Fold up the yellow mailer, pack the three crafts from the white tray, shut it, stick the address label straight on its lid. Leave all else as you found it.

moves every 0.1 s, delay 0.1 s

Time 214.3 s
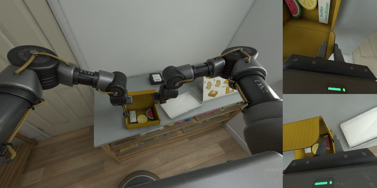C546 R527632364488586549597500524024e592549337 L471632355496586550400500492027e421540315 E489546

R519479495498471501505 L482479490499529498503
R517479496490483507500 L481480491492517490500
R511488499480503511503 L486488495484497483500
R507496503473516513500 L492496500478483479500
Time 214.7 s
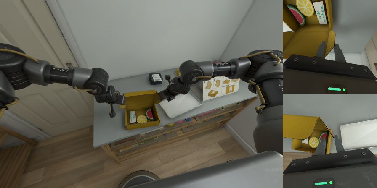C546 R532626363473588539588505548029e609548330 L465626352513588546402505518030e403536310 E489546

R507500506470521514503 L493500503476478478505
R507501506469523514500 L493501504475477477500e476515490
R507500505470523513500 L493500502475477478503e479518491
R506499503470523513500 L492499501475477478500e479523491
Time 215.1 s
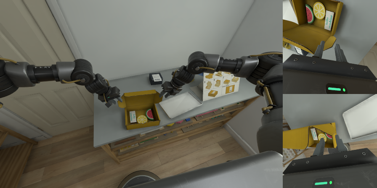C546 R536625364461592508592538509035e614549326 L462625352534592520410538479038e389543304 E489546

R506499503470523513505 L492500502476477478500e480527491
R506500505469523513500 L491501503475477477500e481530489
R507501506469523513500 L492501503475477477505e482530489
R506501505469523513500 L493501503475477477500
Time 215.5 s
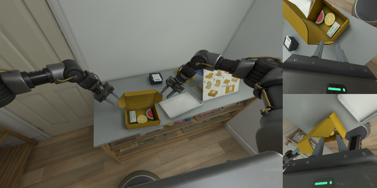C546 R538624367444581485579548461040e614555327 L459624354558581504438548438043e382554300 E489546

R506501504470523513505 L493500502476477478503
R506501503470523514500 L492500502476477478500
R506500504470524514503 L492500502476477478500
R505500505470523513500 L494501503476477478500
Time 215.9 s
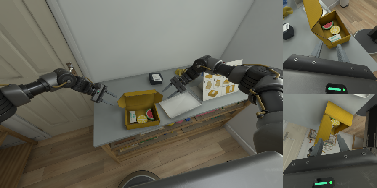C546 R541625369424560476551534421048e615565325 L455625355580560502477534409046e375568294 E489546

R504501507471523513503 L495502505476477478506
R501503512476519511500 L496503511480481481500
R498505519481514509505 L496505520485486486504
R489508531489508505500 L501507533492492492500
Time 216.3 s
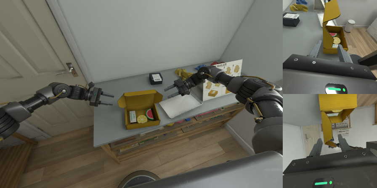C546 R542625372410540482523508403051e616574322 L453625357591540511509508401052e373580288 E489546

R483512537 L504510540
R486507527 L504508529
R494503511 L502503512
R500499500
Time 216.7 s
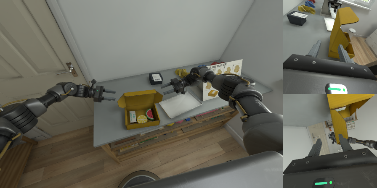C547 R537629383407534484516499401056e600574330 L454629370593534515516499401056e385581295 E489546

hold
R500499499501500500500
hold
L499501502
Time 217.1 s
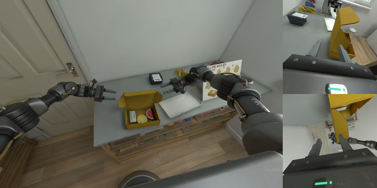C546 R537628384407534485516500401056e600575332 L454628371593534515516500401056e384582297 E489546

R500501501 L499501502
R500501501
L500500500
hold
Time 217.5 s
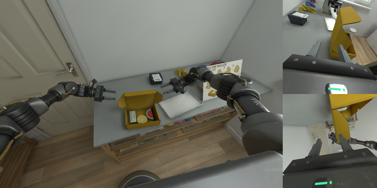C546 R537629384407534485516500401056e599575332 L454629371593534515516500401056e385581297 E489546

hold
hold
R490500494 L510499496499500499500
R481500489499500500500 L520498492
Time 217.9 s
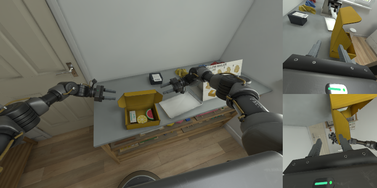C546 R537629384407534485516500401056e599574332 L454629371593534515516500401056e385581296 E489546

R478500483 L525499488
R481499481 L523499487
R481499480 L523499488
R479499482500500500494 L525499490500500500495
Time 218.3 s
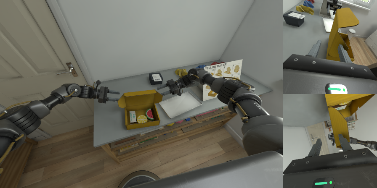C546 R528629378407535484516499401056e605582326 L464628366593534515516499401056e384586294 E489546

R476499486 L527499494
R474500491500500500478 L526500499499500500475
R476500496 L523500503
R480500499500500501482 L518501506500500500482
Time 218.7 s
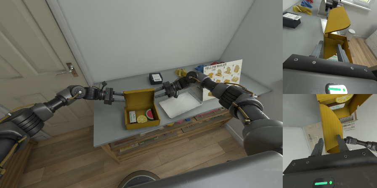C546 R519629373408535484517499401031e605586325 L474628365593534514516499401031e388588296 E489546

R487500501 L511500506
R492500502500500500489 L507500504500500500490
R497500502 L503500503500499500489
R497500502 L502500502
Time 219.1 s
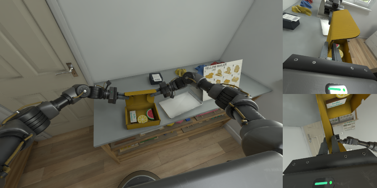C546 R515629373407534484517499401008e603587326 L478628367593534515516499401008e391588297 E489546

L502500501500500500497
hold
hold
hold
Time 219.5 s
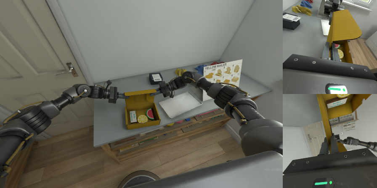C546 R514629373408534484517499401008e602586326 L478628367593534514516499401006e391588297 E489546

hold
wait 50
R500501490510501502500e519507487 L503501491510500501500
R501502481519501503500 L505502482519500503500
R503504475524500504500 L505504475524499504500e474515475
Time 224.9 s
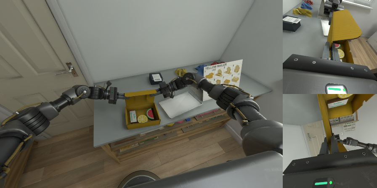C546 R515629370407534488517512402008e609588321 L479629364592534518515512402006e387591294 E489546

R503506476525500504500 L505506476525499504500
R502508478525500505500 L504509478525499503500
R502510479525501505500 L504510480524500503500
R502512479525501505500 L504513480524500503500
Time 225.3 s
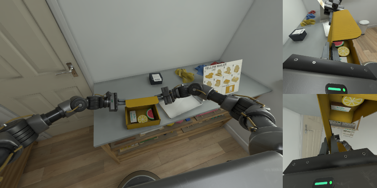C546 R516632361405531500515546412008e619594310 L480631355590530530514546412006e379596284 E489546

R502513481523500504500 L503513482523500503510
R501509487515500503500 L501509488515499502500
L497504495505499501527
L495502499
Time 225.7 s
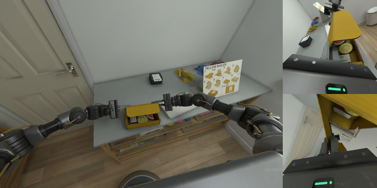C546 R517635356404526506512564424008e623597304 L480635350589527537512564424020e377601278 E489546

R500502500500500500500 L492501500500500499523
L478499496
L464497493499499501508
L469494492492497506500
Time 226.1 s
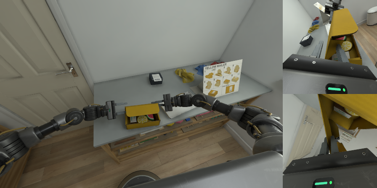C546 R516635356404526506513565425008e623597304 L472634348589527537512564424051e371599274 E489546

L484490492484496511508
L496487493479495514500e493465518
L501486492477494516508e499461525
L502486492478493516500e507459531
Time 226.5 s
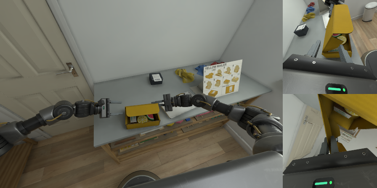C546 R516635356404526506513565425008e623597304 L468630345580551533509544411067e368587279 E489546

L502485492478493517508e514460534
L502485492477493517500e521459537
L503485493477494516509e528460538
L505487494477494516500e534459538
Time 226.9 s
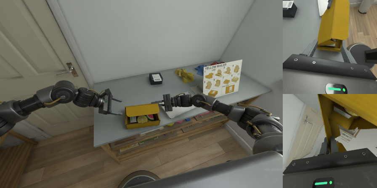C546 R517635356404526506512565425008e623597304 L469624341563575520512517402084e375571293 E489546

R501501501 L509490496479494516500
L524494499486496511500
L539499502
L548504505
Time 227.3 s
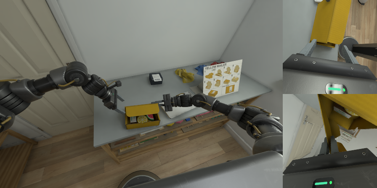C546 R516635356404526506513564425008e623597304 L477621341550586507516499401084e390561305 E489546

L547507507500500500492
L532511505
L515514502500500500484
L503516500
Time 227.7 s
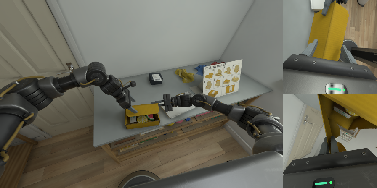C546 R516635356404526506512564425008e623597304 L491625343550586507516498401068e402564310 E489546

L501517500501500500493
R501503498503500500500 L501516499508500501500
R501505496507500501500 L501514498514500503493
R501507494509500501500 L501513497518500503500e491509495
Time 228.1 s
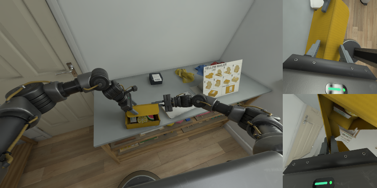C546 R517636355403525507512568427008e624598303 L492632342548586515516508402054e402569309 E489546

R501507494509501501500 L501513497519500503494
R501507494509501501500 L500512497520500503500
R501508494510500502500 L500512497519500503493
R501509494510500502500 L500512498519500503500
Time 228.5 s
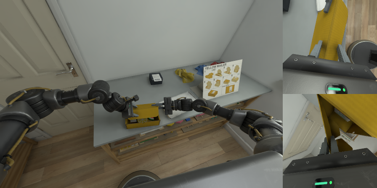C546 R517639353403522511511577437008e625600300 L492636341545581538515535408042e399574307 E489546

R501509494511500502500 L500513497519500503494
R501513492515500502500 L501516495516500502495
R501516492519500503500 L501519492510500501500
R501518491520500504500 L501520492502500501497
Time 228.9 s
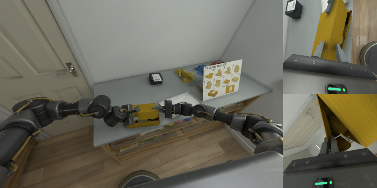C546 R518644350402516515508589455008e625604296 L492642339542572554513554417038e398585303 E489546

R502517493518500503504 L501517493497500500500
R502511496512500502500 L501511496497500499490
R503503500504500501516
R503496502 L500501500499500500508
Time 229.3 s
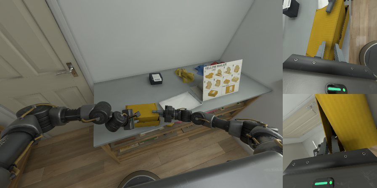C546 R518648348402510517505596471024e624607293 L492647337543574553514552416028e397588301 E489546

R506497502 L500501500
R519498504500500500500
R534499506 L500502500499500500512
R543499507 L500505496497500500500
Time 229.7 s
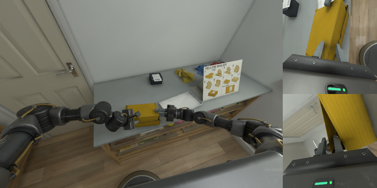C546 R526647350402510517505596471024e628604292 L493647337543574552514551415049e398588301 E489546

R541500506 L501507493494500499511
R526500504 L501510491492500499500e503498502
R509500502 L501510493493500499500
L501514495495500499500
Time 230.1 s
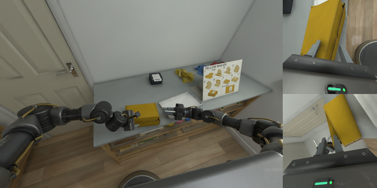C546 R537647351402510517505596471024e631601290 L493650334543577546514545412060e398588301 E489546

R499500500 L501517498
L500515499
L500511500
L499509500
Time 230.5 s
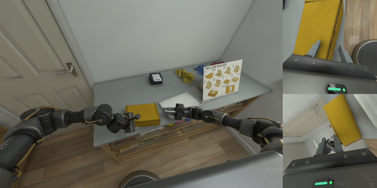C546 R537648352402510517505596471024e631601290 L493656333544578544515542410060e399592300 E489546

L500508500
hold
hold
hold
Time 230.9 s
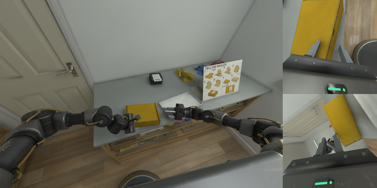C546 R537648352402510517505596471024e631601290 L493658333544578544515542411060e399593299 E489546

hold
R500499499
R500498499
R501498499
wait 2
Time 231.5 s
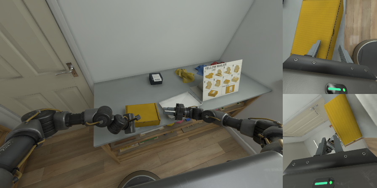C546 R537647351402510517505596471024e632600290 L493658333544578544515542411060e399593299 E489546

R498491507502511497500 L497489500500500500486
R496481515504523495503e514493484 L495477499500500500473
R495474518506529494500e514493483 L494468499
R495472518506529494504e508500486 L491469500498500500479
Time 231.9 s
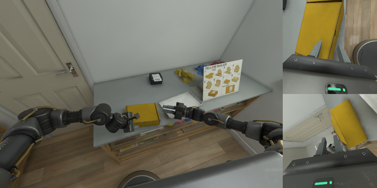C546 R536641356410514541503597475027e636598285 L492651333544578544515542411036e397588301 E489546

R496472519505530494500 L475472508492501499500
R496474519505530494500 L458475517484502498496e469461497
R495474519505530494500 L447475521480502498500e465459493
R495476517505527494500 L446475521479502497497e470462492
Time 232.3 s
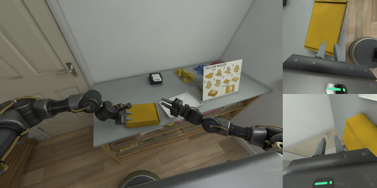C546 R534630364435516574503598481028e633604282 L477640338546584529514526404025e387574300 E489546

R497485510503518496500 L446476520479502497500
R500494504 L451477519481502497500
L470484513488501498500
L488493506
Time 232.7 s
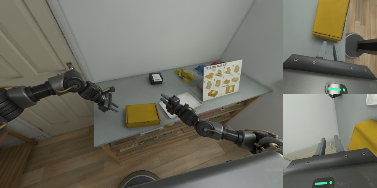C546 R534626366448517584504598483028e629610282 L459631345550586507512501401022e380563298 E489546

L499499500499501500500
hold
hold
hold
